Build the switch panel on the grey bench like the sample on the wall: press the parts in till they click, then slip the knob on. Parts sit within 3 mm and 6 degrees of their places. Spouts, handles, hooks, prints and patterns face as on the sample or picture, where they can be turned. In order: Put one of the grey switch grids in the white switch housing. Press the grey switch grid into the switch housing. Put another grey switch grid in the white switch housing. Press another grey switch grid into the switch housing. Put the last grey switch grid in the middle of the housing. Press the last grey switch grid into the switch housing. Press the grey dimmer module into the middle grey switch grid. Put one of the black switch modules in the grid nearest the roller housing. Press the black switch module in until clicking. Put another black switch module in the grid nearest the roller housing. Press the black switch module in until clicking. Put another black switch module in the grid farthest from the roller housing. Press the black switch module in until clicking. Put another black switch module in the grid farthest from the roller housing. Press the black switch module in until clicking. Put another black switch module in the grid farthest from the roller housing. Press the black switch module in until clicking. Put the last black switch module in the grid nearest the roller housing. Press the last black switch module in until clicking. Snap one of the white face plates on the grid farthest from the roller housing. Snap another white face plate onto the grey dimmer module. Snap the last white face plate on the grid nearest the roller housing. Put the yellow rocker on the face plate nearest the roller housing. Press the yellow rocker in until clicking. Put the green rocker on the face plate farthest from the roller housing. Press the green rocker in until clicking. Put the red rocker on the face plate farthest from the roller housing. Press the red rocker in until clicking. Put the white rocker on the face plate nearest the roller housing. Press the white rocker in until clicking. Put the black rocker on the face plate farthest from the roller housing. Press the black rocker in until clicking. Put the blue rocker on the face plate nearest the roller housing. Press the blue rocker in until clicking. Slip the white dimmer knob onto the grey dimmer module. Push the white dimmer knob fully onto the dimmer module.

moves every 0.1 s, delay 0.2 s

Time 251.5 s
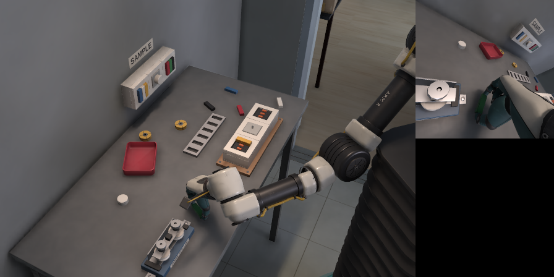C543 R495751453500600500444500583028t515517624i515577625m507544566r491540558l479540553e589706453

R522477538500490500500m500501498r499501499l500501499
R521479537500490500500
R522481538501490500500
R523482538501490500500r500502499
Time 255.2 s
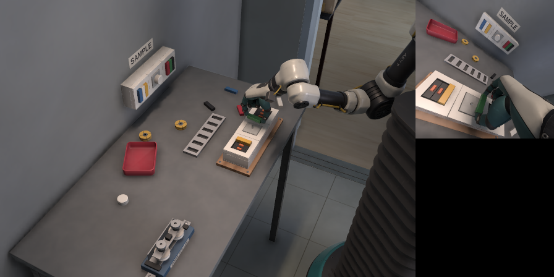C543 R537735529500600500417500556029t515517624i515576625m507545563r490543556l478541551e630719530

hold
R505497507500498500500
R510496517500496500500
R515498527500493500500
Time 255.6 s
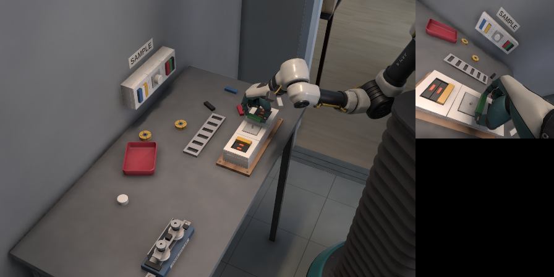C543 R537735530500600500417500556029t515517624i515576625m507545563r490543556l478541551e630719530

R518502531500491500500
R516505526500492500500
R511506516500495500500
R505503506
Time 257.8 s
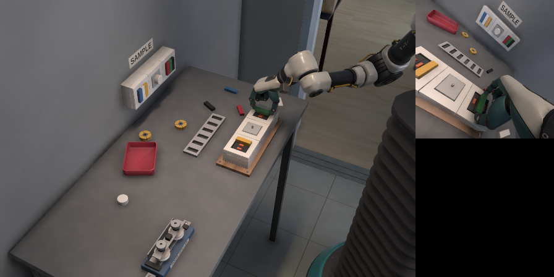C543 R545741544500600500410500544028t516517624i515576625m507545563r490543556l478541551e642711560

hold
hold
R500499499t500505500i501495500
Rt501500500i500501500
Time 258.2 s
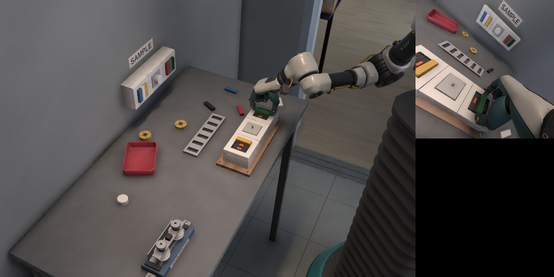C543 R545742544499600500410500544029t515517624i514576625m507545563r490543556l478541551e642711559

Rt501498500i500502500
R500497499t501496500i500504500
R499491499t500492500i500509500m500499503r500499502l500499502
R497485500500501500500t499494500m500499506r500497503l501497503
R488487504i500504500m500500506r500498506l500498505
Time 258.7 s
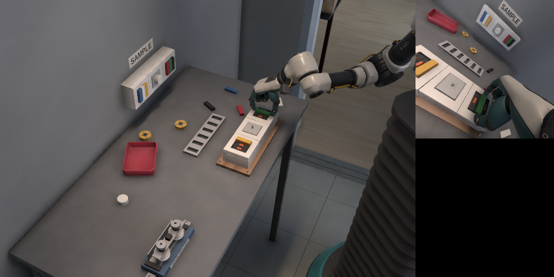C543 R545741545500600500410500544034t516513624i515580626m507545563r490543556l478541551e642711560

R479494508m500500506r500499504
R478501509m500500505l500500502
R483505507m500500504r500500502l501500502
R492508504r500500502
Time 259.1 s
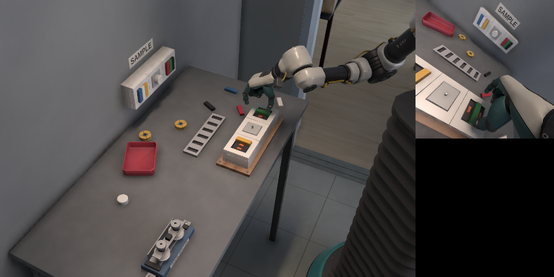C543 R539738547500600500411500545041t515508624i515585626m507544571r490540562l478539556e637709561

R499510501r500500502l501500502
R503512500t500501500m500500501r500500502l500500502
R504516501r500500502
Rt500501501r500500502
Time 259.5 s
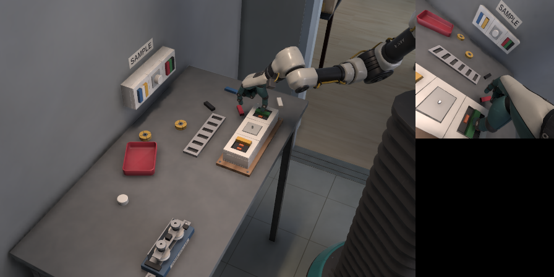C543 R536740549500600500411500545042t515508624i515585626m507544574r490540564l479539558e634709561

R503516502t500501501
R502516501
hold
hold
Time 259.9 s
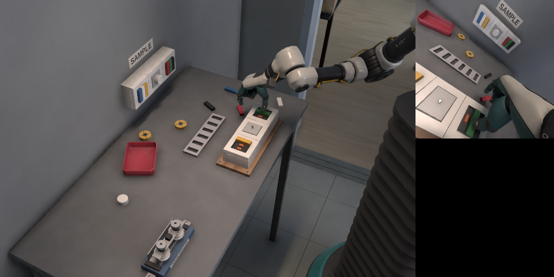C543 R536740549501600499411501545042t515508624i515585626m507544574r490540566l478539559e634708561

R504507501t499499501i500502500
R504499501502501501500
R501494503502505502500t498497501
R499490504502509502500
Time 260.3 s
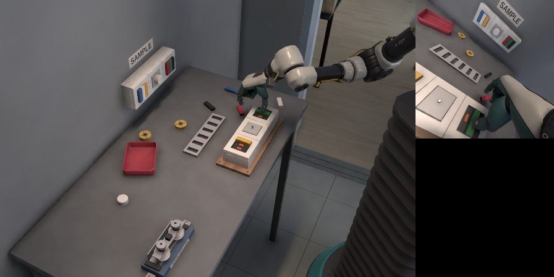C543 R537740549502600499411502545042t516508625i515587626m507544574r490540566l478539559e633708562

R497488505501513502500t500499500
R496488507501516501500
R494490509501517500500
R494492509501518500500
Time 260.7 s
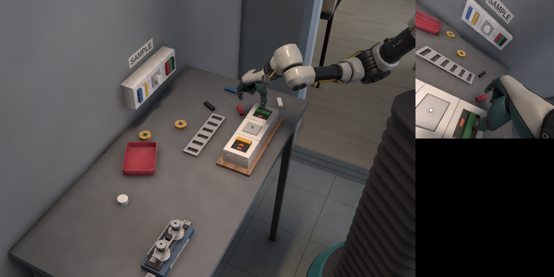C543 R535736552500600500420500560045t515506625i515587626m507544574r490540566l478539559e631709559

R494494509500518500500
R494496509500518500500
R494497510500517500500
R495500509501517500500
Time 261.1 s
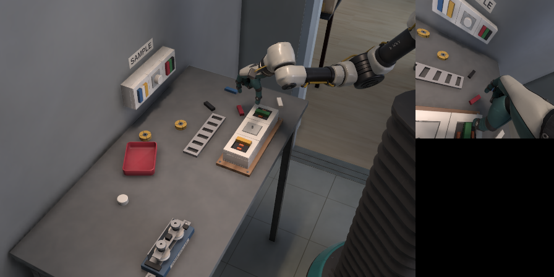C543 R533734557500600500438500578045t515506625i515587626m507544574r490540566l478539559e624710554

R495502509501518500500
R495506509500518500500
R495512509500517500500
R495518509501515500500
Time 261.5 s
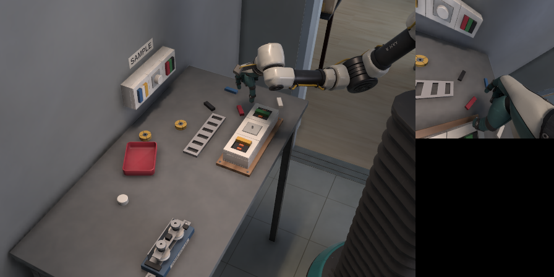C543 R530736561500600500459500591045t515506625i515587626m507544574r490540566l478539559e618710548

R496525507501513500500
R497530504500510500500
R499527502500506500500
R500518501
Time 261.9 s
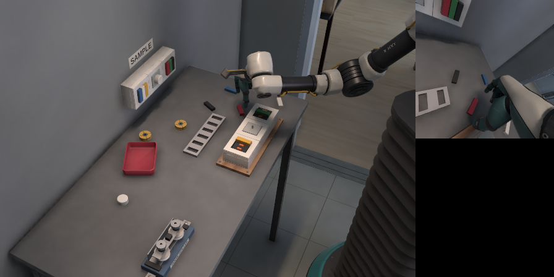C543 R528744564500600500476500597045t515506625i515587626m507544574r490540566l478539559e615709544

R501508500
R502502500
hold
hold
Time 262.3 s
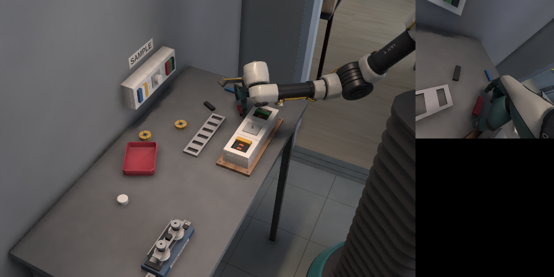C543 R528752564500600500480500598045t515506625i515587626m507544574r490540566l478539559e614710541

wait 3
R501497499
hold
R501498499
hold
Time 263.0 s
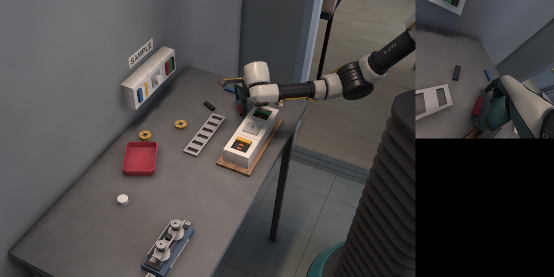C543 R528752564500600500479500598045t515506625i515587626m507544574r490540566l478539559e614710542

hold
R501504499
R501509500
R501512500
R501510500
R501506499
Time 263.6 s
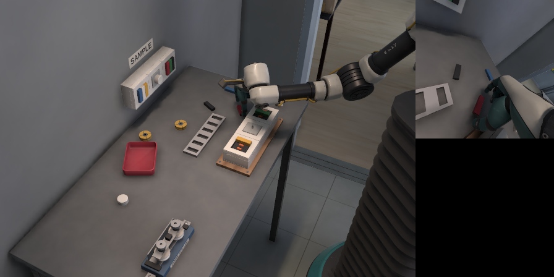C543 R528754564501600500479500598045t515506625i515587626m507544574r490540566l478539559e614711541

hold
hold
Rt501501500i501497500
Rt501505500i501493500m500500498r500500498l501501498
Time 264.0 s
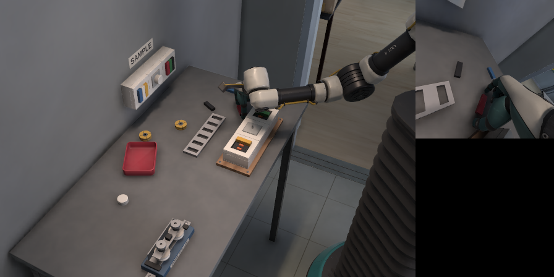C543 R528757565500600500479500598045t515506625i515587626m507544574r490540566l478539559e615711540

Rt501510500i501489500m500500497r500500497
Rt501510500i501489500m500500497l501500497
Rt500510499i501490499m500500497r500500497l500500497
Rt500510499i501490499m500500497r500500497
Rt500509499i500491499m500500497r500500497l500500498
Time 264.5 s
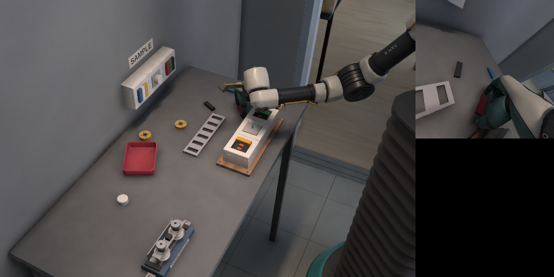C543 R528757565500600500479500598034t516513625i515579626m507544572r490540564l479539557e615711540

Rt500509499i500490499m500500497r500500497l501501498
Rt500510499m500500497l501501498
R501498499i501489499m500500497r500501497l500501498
R502488498m500500497l500500498
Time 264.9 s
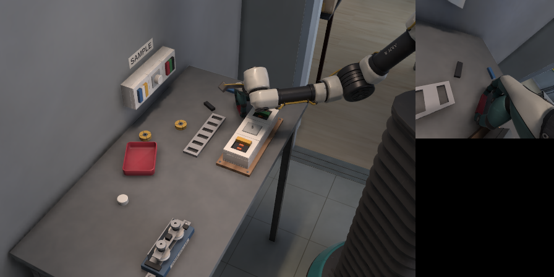C543 R528757565500600500479500598029t515516625i515576625m507544568r490540560l479540554e615711540

R502475497500498500500
R504463494500494501500t501511498i501490498m500501498r499501499l500501499
R506459490500490500500
R509462487500487500500
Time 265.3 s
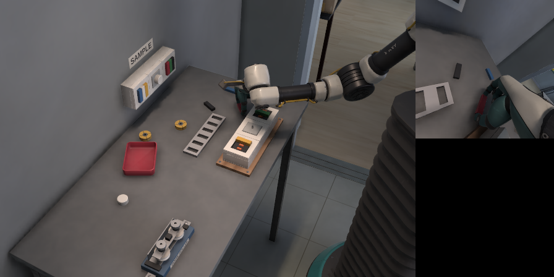C543 R528752564500600500478500598029t515516625i515575626m507544564r491541557l479540552e615711542

R510469484500484500500r500501499
R511477483500483500500
R511481483500482500500
R511486482500482499500
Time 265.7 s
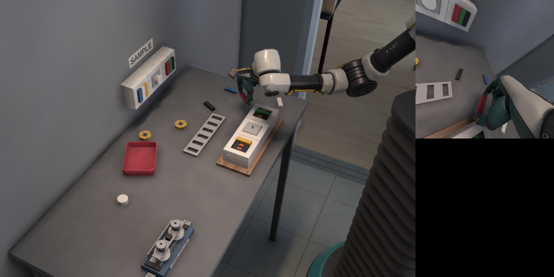C543 R532737558500600500459500591029t515516624i515575625m507545563r490542556l478542551e620711547

R511489481500482499500
R511493481500482500500
R511495481500481500500
R511499481499481500500
